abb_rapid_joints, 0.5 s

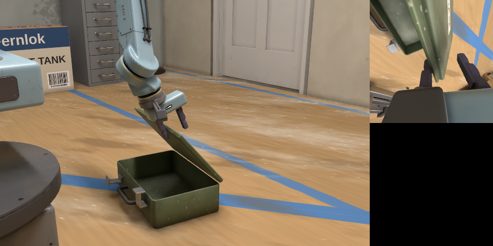R joints -17 72 -19 120 -5 -35 -43, 504 -23 237, 34 -11 -93, 92 -17 35, 47. Torso joints 125. Camera -33 -802 559, 58 76 -30, 79 -61 -1
MoveAbsJ [-16.6,72.1,-18.9,119.7,-5.5,-34.5,-42.9], vmax, fine, tool0;
g_MoveTo 47.0;
Set_torso [124.8];

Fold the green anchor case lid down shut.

MoveAbsJ [-18.9,84.0,-16.6,122.1,10.1,-54.3,-40.8], vmax, fine, tool0;
g_MoveTo 65.6;
Set_torso [121.4];
